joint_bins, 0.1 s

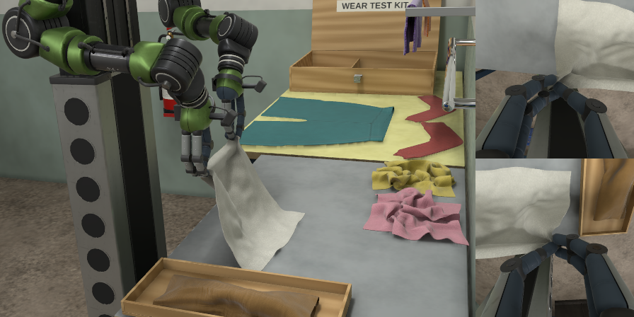R joints 11 -44 131 39 -94 80, 187 -170 991, 0 0 -100, 0 -100 0, 0, tips 0 -5 141, 12 6 144, -12 6 144. L joints -43 -40 130 31 -64 126, 174 63 995, 0 0 -100, -1 -100 0, 0, tips 0 6 145, 12 -6 147, -12 3 145. Torso joints 824. Base. Camera 628 -1185 1405, -32 89 -34, 95 32 -5

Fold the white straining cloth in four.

127 126 129 128 129 128 0 128 128 128 128 128 128 128 128 128 125 126 130 127 130 130 0 128 128 128 128 128 128 128 128 128 128 128 128 128
